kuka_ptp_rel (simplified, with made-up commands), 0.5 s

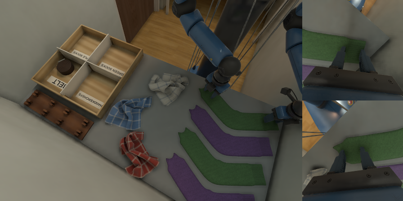R joints -50 -13 102 0 -89 85, 257 -6 22, 0 0 -100, 58 82 0, 41. L joints 20 -19 107 0 -88 -2, 297 293 22, 0 0 -100, -30 95 0, 40. Torso joints 746. Base. Camera 660 -139 731, -33 -17 -93, -36 93 -4

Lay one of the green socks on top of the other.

R: PTP_REL {A1 0.02, A2 0.03, A3 -0.44, A4 0.00, A5 0.41, A6 -0.02}
L: PTP_REL {A1 0.00, A2 0.13, A3 -0.95, A4 0.00, A5 0.81, A6 0.00}
